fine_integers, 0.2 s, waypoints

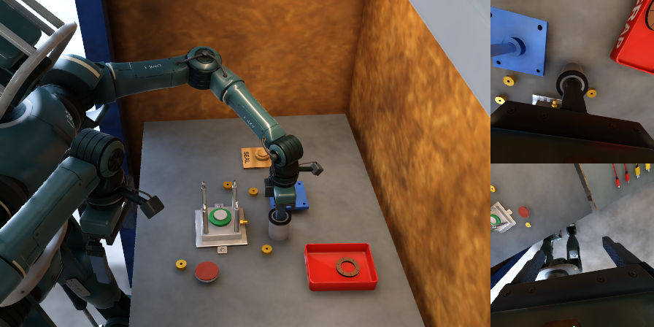R 299 -186 366, 0 0 -100, 0 -100 0, 110. L 540 227 70, -1 0 -100, 26 -96 0, 0. Base. Camera 610 -768 1105, -12 74 -66, 98 17 2
29894,-18626,36564,-31410,3,-2,11000,53990,22687,7017,31134,4193,-153,0,0,0,0

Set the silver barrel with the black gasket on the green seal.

29899,-18630,36561,-31410,3,-1,11000,54017,22702,6138,31138,4197,-130,7,7,-7,-2
